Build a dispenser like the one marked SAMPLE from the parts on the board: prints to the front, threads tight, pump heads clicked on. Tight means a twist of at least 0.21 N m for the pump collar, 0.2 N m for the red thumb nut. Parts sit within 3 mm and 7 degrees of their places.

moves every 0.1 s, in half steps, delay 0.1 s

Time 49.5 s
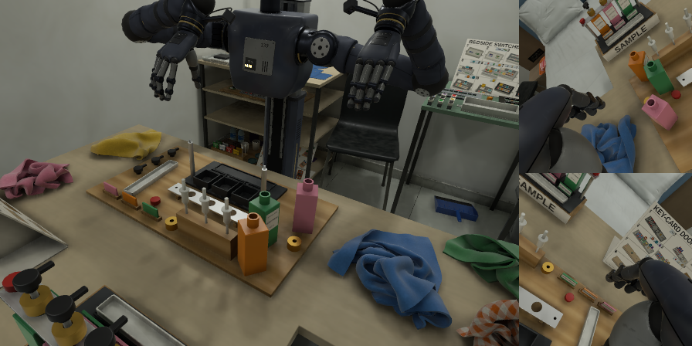C531 R456563458500600500448500415096t515488623i521606624m504606625r487607622l472604602e409538530 L561555431500600500552500585096t515512623i521394624m504394625r487393622l472396602e624559485

hold
B500500506
B500500521
L502500501 B500500539
R506500500 L506500502 B500500550
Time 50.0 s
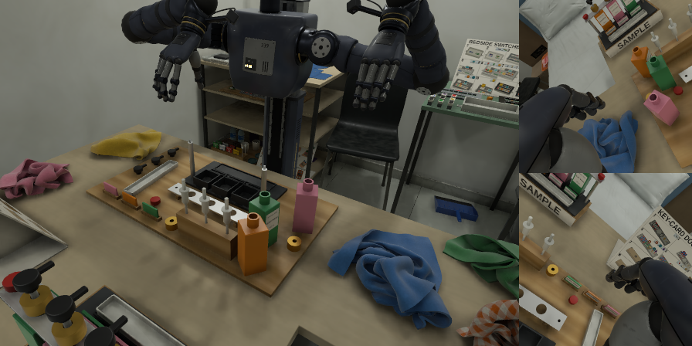C531 R460564455500600500451500413096t515488623i521606624m504606625r487607622l472604602e410538527 L566555433500600500549500587096t515512623i521394624m504394625r487393622l472396602e626559488

B500500548
B500500535
hold
R489500501 L492498500
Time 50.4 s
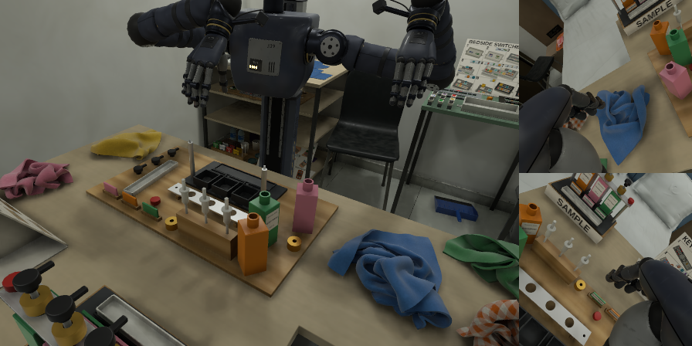C531 R477563449500600500462500407096t515488623i521606624m504606625r487607622l472604602e418538513 L585555440499600500538500593096t515512623i521394624m504394625r487393622l472396602e637559503

hold
hold
hold
hold
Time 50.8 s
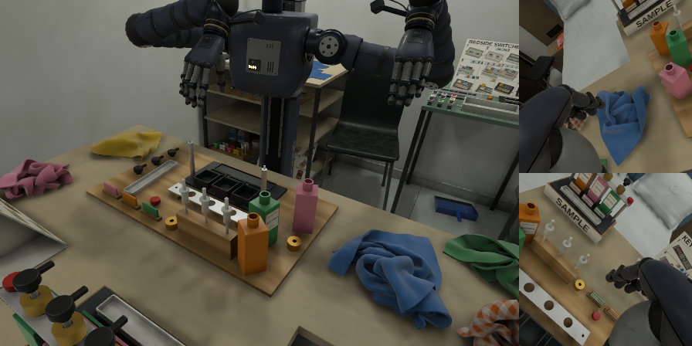C531 R475564449500600500462500408096t515488623i521606624m504606625r487607622l472604602e418538513 L583555439500600500538500592096t515512623i521394624m504394625r487393622l472396602e637559503

hold
hold
hold
Li499500500m500508500r500503501
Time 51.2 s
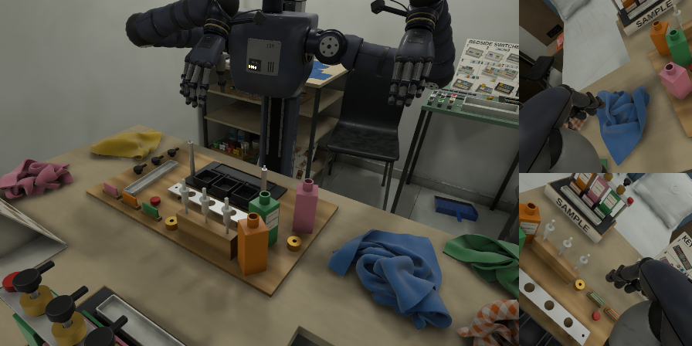C531 R475564449500600500462500408096t515488623i521606624m504606625r487607622l472604602e418538513 L583555439500600500538500592096t515512623i521394624m504394625r487393622l472396602e637559503

Li497500500m500530494r500525500l501510505
Li495500500m501552474r501555484l504540505
Li495500500m502550454r502557458l507562483
Lm502528459r502535448l506550456
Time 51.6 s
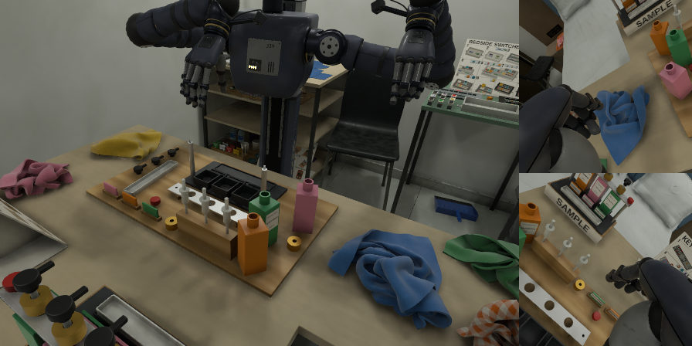C531 R475564449500600500462500408096t515488623i521606624m504606625r487607622l472604602e418538513 L584555439500600500538500592080t515512623i517395624m505440608r488438613l475426609e637559503

Lm501508477r501511464l503522457
Lm500501492r501501485l500501478
Ll500499494
Lm500500499l501500498
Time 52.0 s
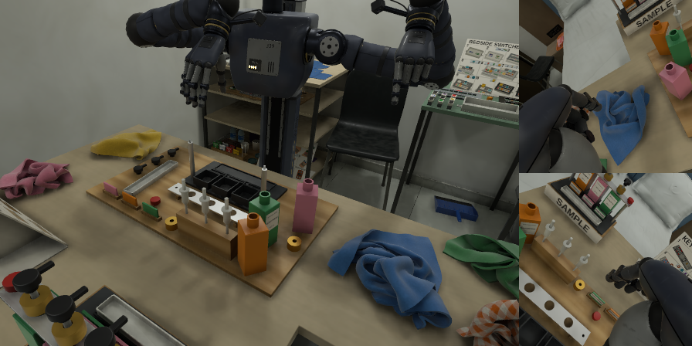C531 R475564449500600500462500408096t515488623i521606624m504606625r487607622l472604602e418538513 L584555439500600500538500592072t515512623i515395624m506456574r490460567l479462563e637559503

Ll501500498
Rr500499500
Ri501500500m501500500r500480501l501492504 Ll500500498
Ri502500500m502500500r501448487l503463506
Ri502500500r502438457l507439486 Ll500500499
Rr502461448l506449460
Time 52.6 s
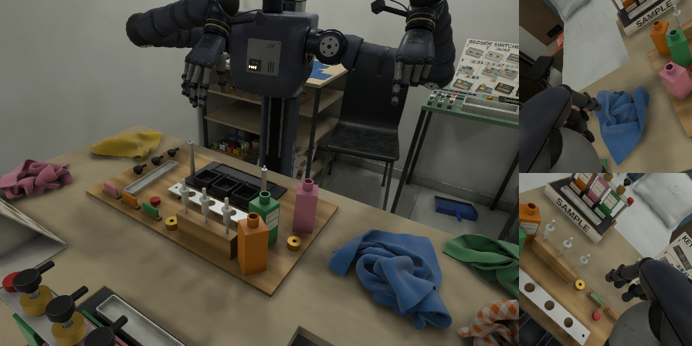C531 R475564449500600500462500408096t515488623i522605624m505606625r488579621l473590608e418538513 L584555439500600500538500592072t515512623i515395624m506456574r490460567l479462560e637559503

Rr502488463l504476457
Rr501499488l500497472
Rr500500498l500500492
Rr500500497l500500496
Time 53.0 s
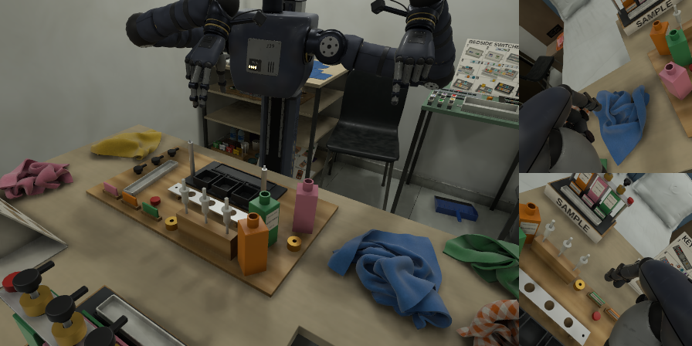C531 R475564449500600500462500408096t515488623i523606624m506606625r490540569l479539564e418538513 L584555439500600500538500592072t515512623i515395624m506456574r490460567l479462560e637559503

hold
R502500501r500500498
R506504502501500496500
R512508501503498490500
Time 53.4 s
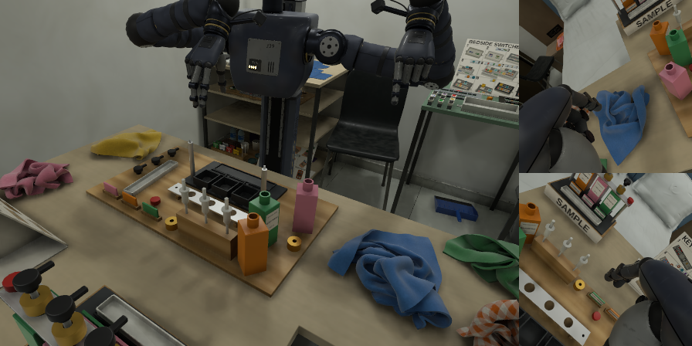C531 R475564449500600500462500408096t515488623i523606624m506606625r490540566l478539560e418538513 L584555439500600500538500592072t515512623i515395624m506456574r490460567l479462560e637559503

R520514501505498483500e498508499
R531518502509500475500e498502501
R538520504510500470500e498504501
R548520506512500464500e496514501
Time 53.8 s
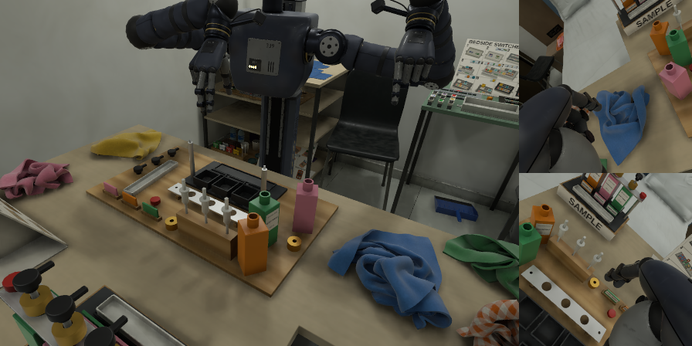C531 R480566450512599504463508407096t515488623i523606624m506606625r490540566l478539560e418539513 L583555439500600500538500592072t515512623i515395624m506456574r490460567l479462560e637559503

R556518508514500456500e496520499
R563514510518504449500e496522499
R569510512522506442500e493518502
R574500511525510436500e496522501
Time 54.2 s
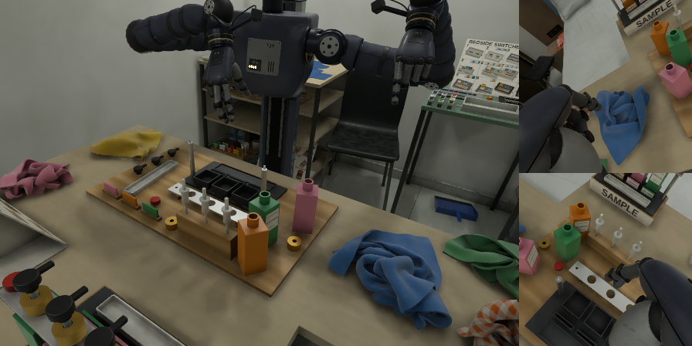C531 R493570452542590513468528410096t515488623i523606624m506606625r490540566l478539560e417543513 L584555439500600500538500592072t515512623i515395624m506456574r490460567l479462560e637559503

R574486509531514430500e496526501
R571472506534520424500e493528502 Le500498500
R565460498540524419500e491532504
R553446487545530417500e493534504
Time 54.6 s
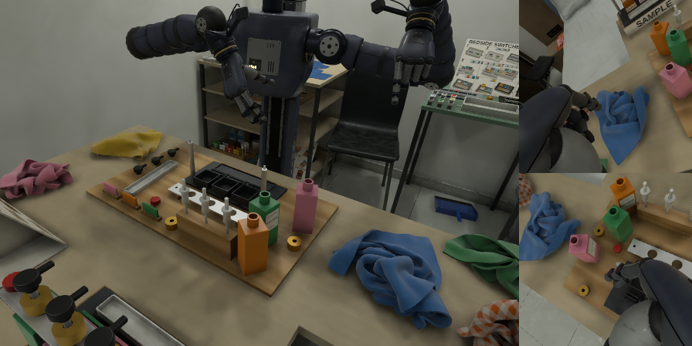C531 R508567454576561522479556420096t515488623i523606624m506606625r490540566l478539560e416547513 L584555439500600500538500593072t515512623i515395624m506456574r490460567l479462560e637559503

R538434473552534412500e495532503
R517428457557538409500e492534506
R494428436564542407500e492534508
R467436419568546406500e494536507
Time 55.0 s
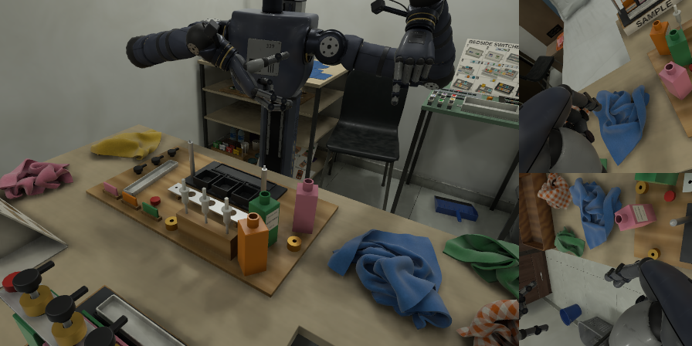C531 R520550448599489508513586451096t515488623i523606624m506606625r490540566l478539560e415554514 L584555439500600500538500592072t515512623i515395624m506456574r490460567l479462560e637559503

R440452404574550406500e494540509
R416474393579550405500e496538507
R399500389581552405500e495538511
R386528391585552404500e497536510
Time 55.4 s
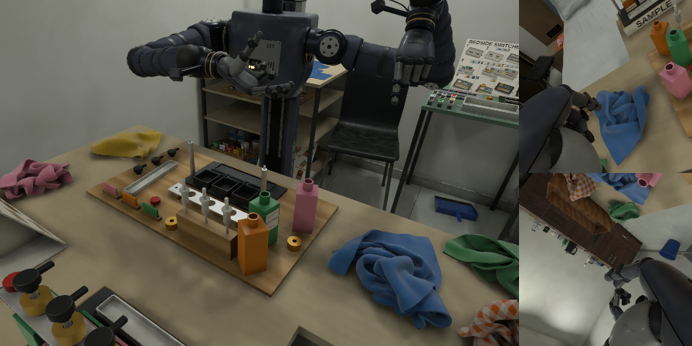C531 R510538430572442463555581480096t515488623i523606624m506606625r490540566l478539560e414561515 L584555439500600500538500592072t515512623i515395624m506456574r490460567l479462560e637559503

R379554402587552403500
R375572416587552403500
R375572434582554401500
R375556455573556403500
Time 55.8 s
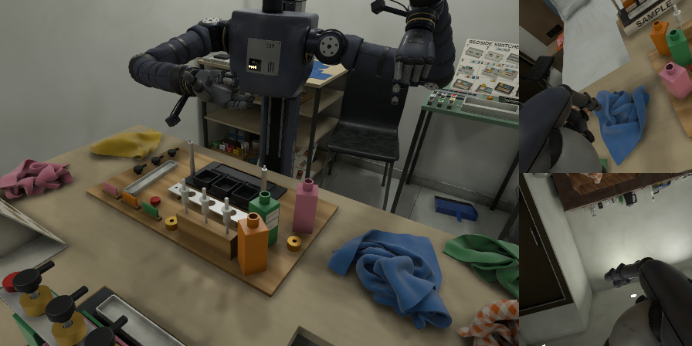C531 R480549403499461408595528487096t515488623i523606624m506606625r490540566l478539560e414567517 L584555439500600500538500592072t515512623i515395624m506456574r490460567l479462560e637559503

R380536477564556407500e494488500
R386516495552556410500e486476505
R394506509543556414500e487472503
R404506520540556419500e489474503
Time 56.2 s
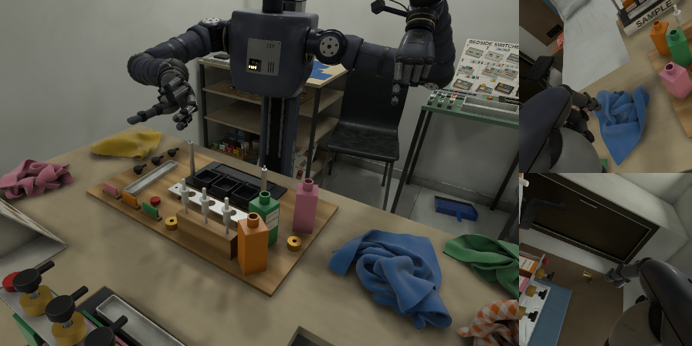C531 R456559397458517411588482455096t515488623i523606624m506606625r490540566l478539560e412566518 L584555439500600500538500592072t515512623i515395624m506456574r490460567l479462560e637559503

R415512532536554425500e489478503
R428518539533554428500e491484504
R437522541530554433500e490484506
R447526544528554441500e493484504
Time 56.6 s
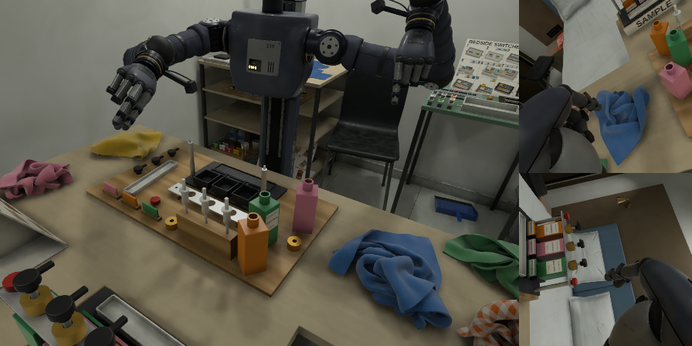C531 R436564403453566442543460419096t515488623i523606624m506606625r490540566l478539560e410561519 L584555439500600500538500592072t515512623i515395624m506456574r490460567l479462560e637559503

R454526548526552449500e496490501
R465524549524548455500e495492503
R471520546523544459500e495490503
R476516543520540464500e496488501
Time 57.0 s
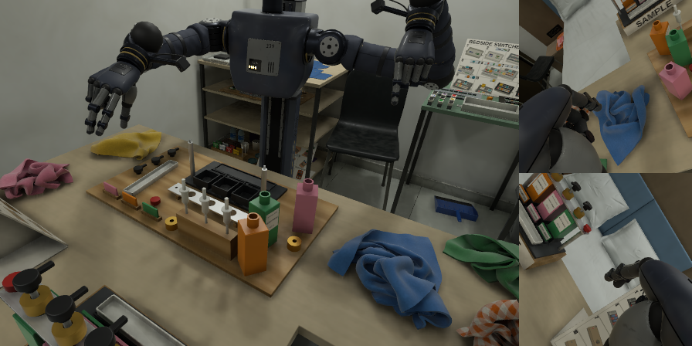C531 R426571414470592473492469405096t515488623i523606624m506606625r490540566l478539560e408559520 L584555439500600500538500592072t515512623i515395624m506456574r490460567l479462560e637559503

R480514538518538472500e497494503
R485510535514532477500e498494499
R490508530513526481500e498494501
R491504525510522484500
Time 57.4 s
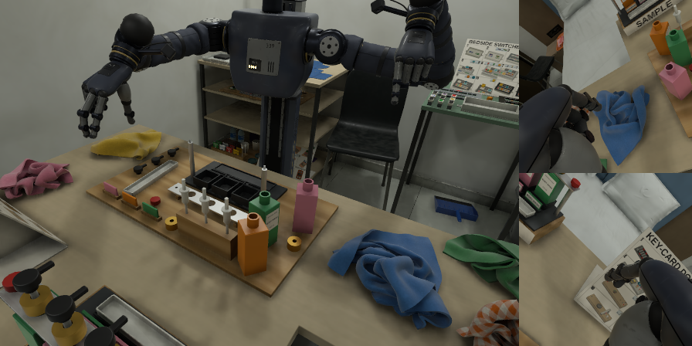C531 R422575425491599493457490410096t515488623i523606624m506606625r490540566l478539560e407558520 L584555440500600500538500592072t515512623i515395624m506456574r490460567l479462560e637559503

R493504519509516490500
R497504512506510493500
R498502506
R499500502
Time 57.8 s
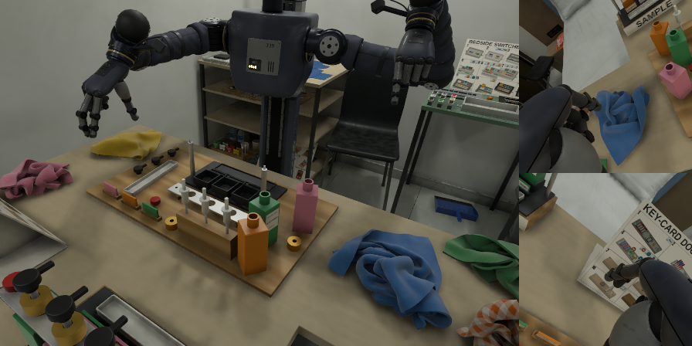C531 R421576429500600500445500416096t515488623i523606624m506606625r490540566l478539560e407557521 L584555440500600500538500592072t515512623i515395624m506456574r490460567l479462560e637559503

hold
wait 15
R500502500t500501500i500498501m500499500
R500518500t500509501i500488501m500491500
R499540502t500512501i500486501m500488500
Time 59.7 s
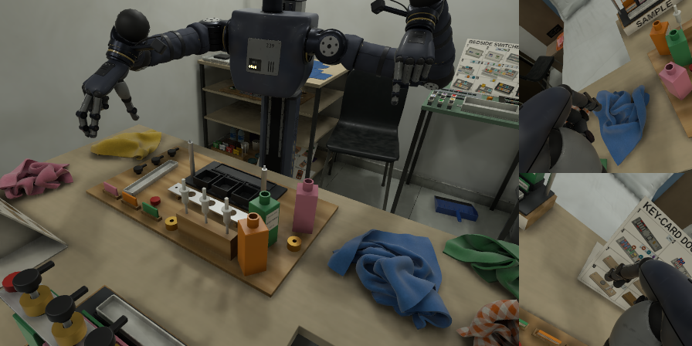C531 R421576430500600500445500416096t515488623i523605624m506606625r490540566l478539560e407557521 L584555439500600500538500592072t515512623i515395624m506456574r490460567l479462560e637559503

R498566501t500514501i501489500m500488500
R498584499t500510500i501490500m500488500
R500592500t500509500i500489500m500488500
R500592500t500510500i500489500m500488500e496542515
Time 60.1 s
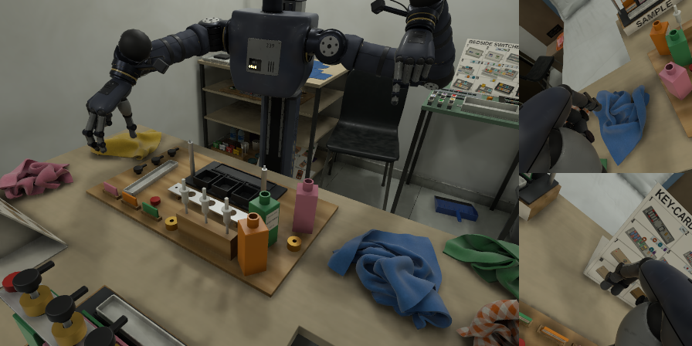C531 R420589430500600500445500416071t515504625i524589626m506591625r490540566l478539560e406565523 L584555440500600500538500592072t515512623i515395624m506456574r490460567l479462560e637559503

R500592500t500512500i500489500m500488500e498540514
R499590502500502500500t500511500i500488500m500488500e503542513
R499582502t500510500i500494500m500489500e506538510
R500568500t500509500i500494500m500495500e504528507
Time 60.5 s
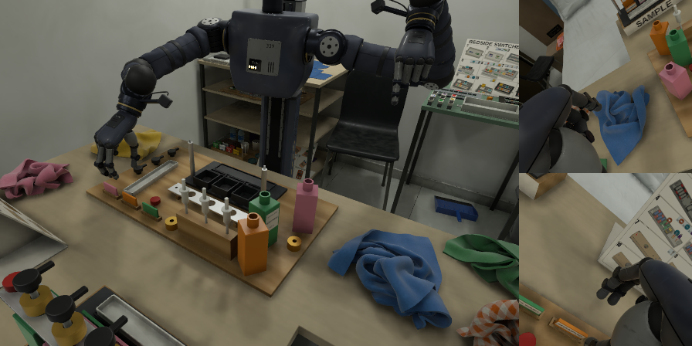C531 R420608430500600500445500417042t515517624i524573626m506575625r490540566l478539560e406574525 L584555439500600500538500592072t515512623i515395624m506456574r490460567l479462560e637559503

R500548500t500502499i500496499m500498499
R502532501t501513497i499490498m500492498r500501498l501501498
R500516500t500502500i500498500m500498500r500500499l501500500
Rt501512498i499495499m500495499r500500498l500500498
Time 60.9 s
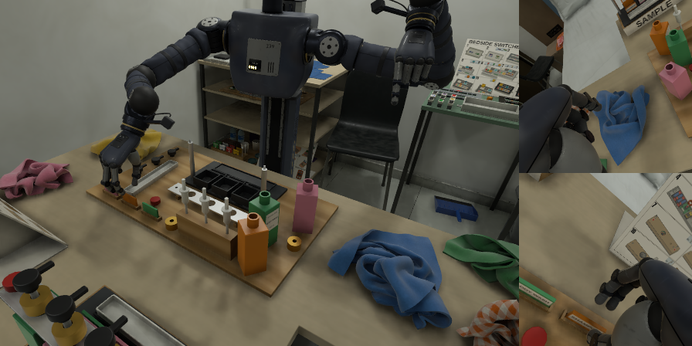C531 R421620430500600500444500417025t515526623i524565625m506567624r490540566l479539559e407579527 L584555439500600500538500592072t515512623i515395624m506456574r490460567l479462560e637559503

Rt499496501i500504501m501503501r500500501l500500501
hold
Rm500503501
hold
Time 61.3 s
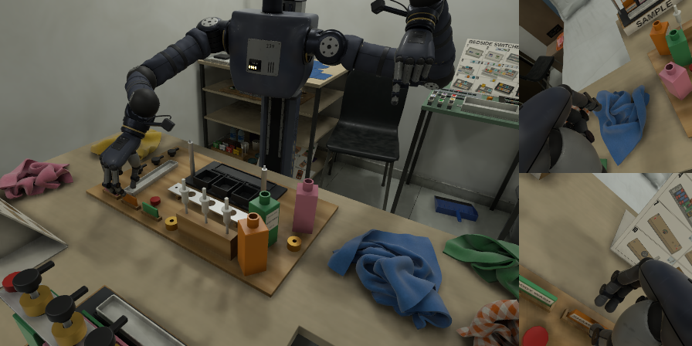C531 R420620430500600500444500417023t515528624i523566625m507567625r490540566l479539559e407579527 L584555439500600500538500592072t515512623i515395624m506456574r490460567l479462560e637559503

hold
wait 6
R499510502t500502500i500497500m500498500
R499520502t500504500i500495500m500495500
R499526502t500504500i500494500
